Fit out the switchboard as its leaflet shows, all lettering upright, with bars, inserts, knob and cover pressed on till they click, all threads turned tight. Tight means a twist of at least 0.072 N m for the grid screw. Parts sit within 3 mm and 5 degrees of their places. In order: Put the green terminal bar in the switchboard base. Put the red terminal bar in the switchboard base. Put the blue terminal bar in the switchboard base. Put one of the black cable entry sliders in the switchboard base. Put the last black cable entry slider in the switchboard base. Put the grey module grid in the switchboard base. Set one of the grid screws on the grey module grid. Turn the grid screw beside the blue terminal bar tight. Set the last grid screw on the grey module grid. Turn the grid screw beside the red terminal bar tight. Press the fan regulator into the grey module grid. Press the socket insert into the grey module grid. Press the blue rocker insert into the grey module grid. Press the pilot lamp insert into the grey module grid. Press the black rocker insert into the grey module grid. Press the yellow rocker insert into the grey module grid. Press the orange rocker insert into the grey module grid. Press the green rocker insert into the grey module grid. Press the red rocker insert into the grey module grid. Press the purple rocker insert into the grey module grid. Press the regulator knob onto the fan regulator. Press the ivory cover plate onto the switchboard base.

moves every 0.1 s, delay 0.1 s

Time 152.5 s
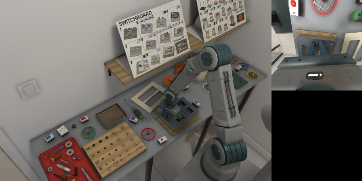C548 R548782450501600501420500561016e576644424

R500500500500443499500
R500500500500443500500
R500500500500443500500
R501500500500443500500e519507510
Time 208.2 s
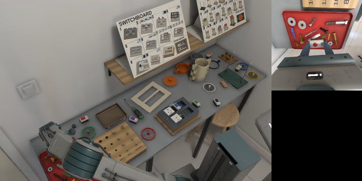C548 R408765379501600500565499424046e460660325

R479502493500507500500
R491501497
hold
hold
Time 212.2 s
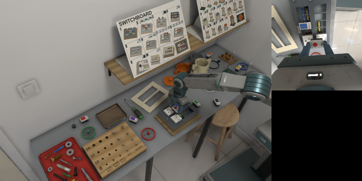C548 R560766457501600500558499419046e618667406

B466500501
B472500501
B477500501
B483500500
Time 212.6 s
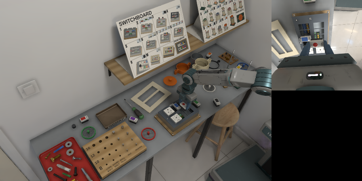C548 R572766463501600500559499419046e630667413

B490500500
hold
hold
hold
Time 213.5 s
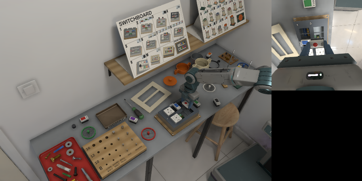C548 R574766465501600500559499419046e634667415

R464510506
R469511505
R480509503500500501500
R491504501
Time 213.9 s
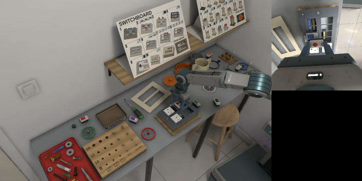C548 R562770467502600500559499419046e628679420

R497501500
hold
hold
hold
hold
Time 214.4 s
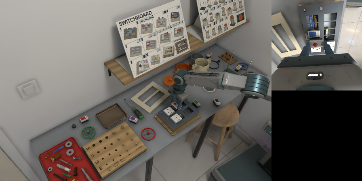C548 R560771467501600500559499419046e627681421

hold
R498500502
R496500504
R496501505
R498501504
hold
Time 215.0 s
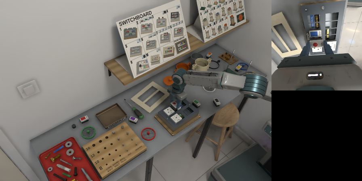C548 R559771469501600500559499419046e627683422

R500500500
hold
hold
R500500500
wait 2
R500502500
R500504500
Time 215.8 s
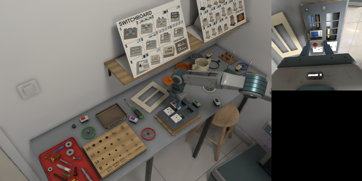C548 R558771469501600500559499419046e627683423

R500508500500500501500
R500512500501500501500
R500515500
R500516500
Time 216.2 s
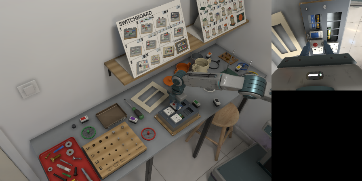C548 R558775469500600501559500419046e626684423

R500514500
R500511500
R500509500
R500508500
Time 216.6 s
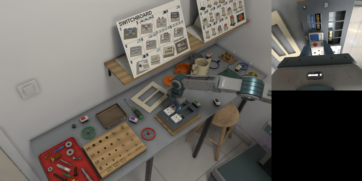C548 R558780469500600501559501419046e625687423

R500508500
R500510500
R500511500
hold
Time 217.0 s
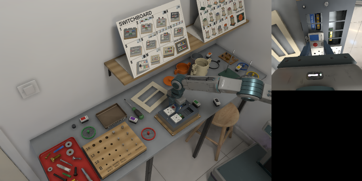C548 R558781469500600501559501419046e625688423

R500507501
R500504501
R500502500
R500501500499500500510
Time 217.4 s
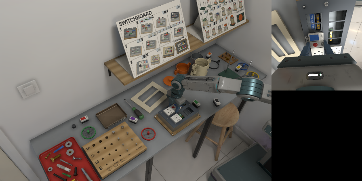C548 R558781469500600501559501419046e625688423

R500501500499500500506
hold
R500499500
hold
hold
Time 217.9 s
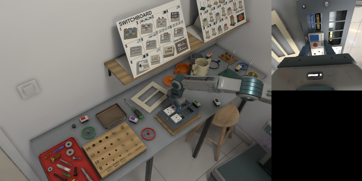C548 R558781469500600500559500419052e625688423

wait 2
R500494500
R501488500
R506484502501501500500
R515486504500502500500
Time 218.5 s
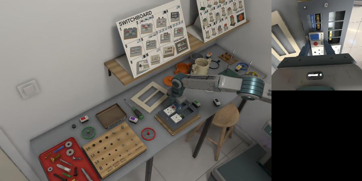C548 R558778469500600500559500419052e626687423

R529489508500504500500
R543493512500506500504
R554498514500508500500
R560501516500509499500
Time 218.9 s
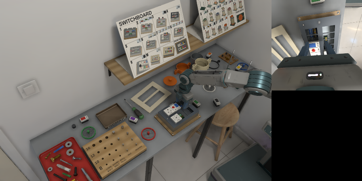C548 R571774473500600501553501415056e630676421

R562504518500510499500
R563505518500509499500
R563506517500509500500
R562507517500509500500
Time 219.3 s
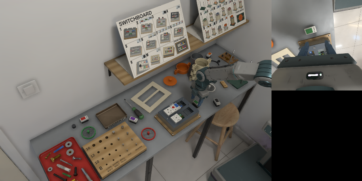C548 R597776479500600500542500409056e637664422

R561509517500509499500
R560511517500509499500
R555512515500508500500
R548513513500507500500
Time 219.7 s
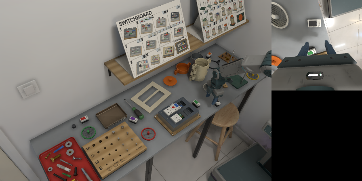C548 R621780485500600500530500405056e643657429

R532513509
R517513505500502499500
R506508502
hold
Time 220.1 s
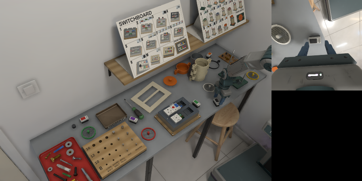C548 R633785488500600500525500403056e646656436

hold
hold
R500501503
R501503506500501501500
R501509506
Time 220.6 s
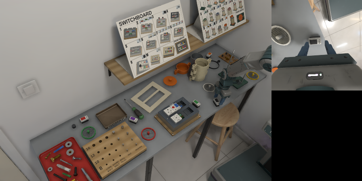C548 R633785489500600500525500403056e645656437

R500513504
R500513501
R500510500
hold
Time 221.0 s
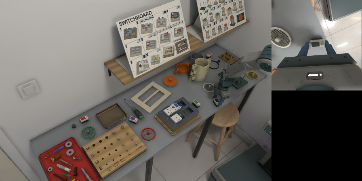C548 R633790491500600500524500403056e644659440

R500502500
hold
R500500500500500500460
R500500500500500500460
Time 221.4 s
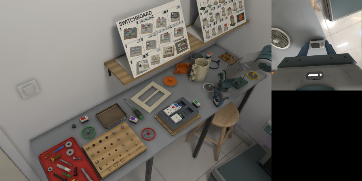C548 R633791491500600500524500403056e644660441

R500500500500500500460
R500500500500500500490
R500500500500500500490
R500500500500500500490
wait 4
R500494500
R499487500
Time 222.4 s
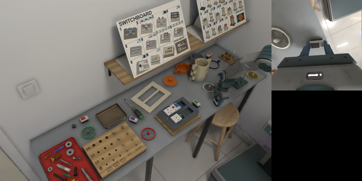C548 R633791491500600500524500403046e644660441

R495475499500499500500
R489468497500497500500
R475467495500495500500
R462472493500492500500
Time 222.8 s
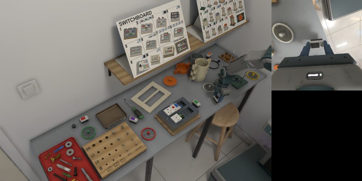C548 R630781490499600500526500404046e646655436

R449479491500490499500
R443485489500489499500
R440490489500489500500
R440493489500489501500
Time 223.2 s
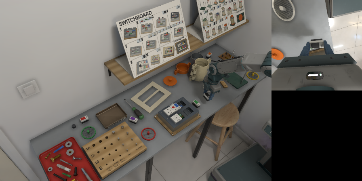C548 R610773487500600500540500408046e643656428

R440496489500489501500
R441499488501489500500
R446502490501491500500
R454504492500492500500
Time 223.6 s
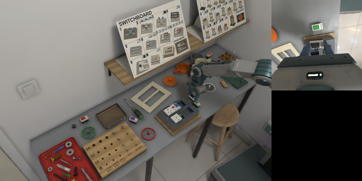C548 R586771483501600501553500415046e636665425

R469506495500494501500
R483507497
R493505499500499501500
hold
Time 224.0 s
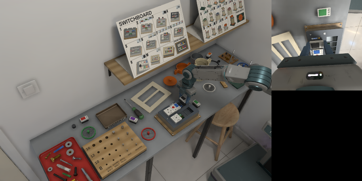C548 R574774481500600501559501419046e631674426

R500500500
hold
hold
hold
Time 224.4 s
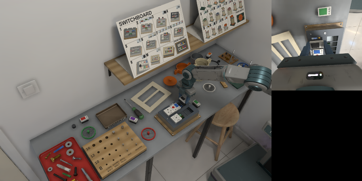C548 R574774481500600501559501419046e631675426

hold
R501502500
R501505500
R501510500
R501513500
R501514499
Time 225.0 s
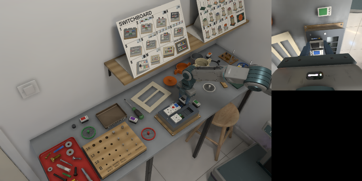C548 R574776481500600501559501419046e631676427

R500513499
R500510500
R500508500
R500507500
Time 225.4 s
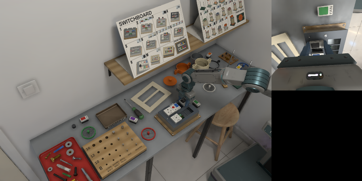C548 R574781481500600501559501419046e629678427

R500509500
R500510500
R500509500
R500506500
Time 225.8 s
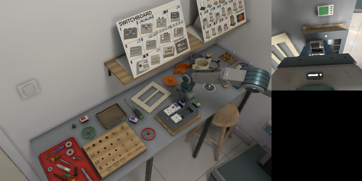C548 R574781481500600501559501419046e629679428

R500502500
R500501500
R500500500501500500510
R500500500501500500506
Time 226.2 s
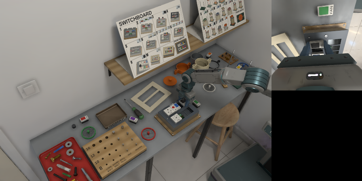C548 R574782481500600500559500419046e629678428

hold
R500499500
hold
hold
hold
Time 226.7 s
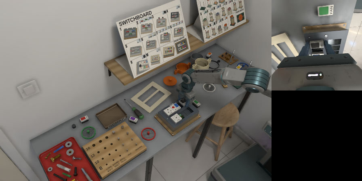C548 R574781481500600501559501419052e629678427

R500494500
R501488500
R506486504500498500500
R513488509500495499500
R526491518500490499500
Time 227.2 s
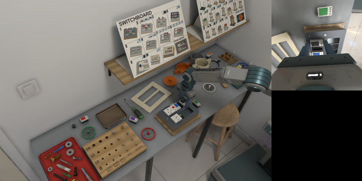C548 R575778481500600501560501420052e630676427

R537492525500485500500
R549493531500481500500
R554494533500479500504
R556495534499478500500
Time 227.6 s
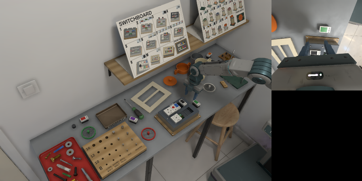C548 R589774490500600501574501433052e636667432

R557495534499478500500
R557495535500479500500
R556495534500479499500
R556494535500478499500
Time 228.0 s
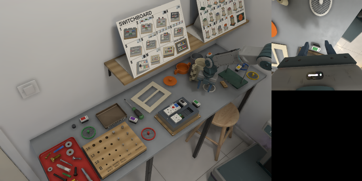C548 R612773503500600500591500458056e647658444

R555495536500478500500
R556495537500479500500
R555496536500479500500
R554496538500478500500
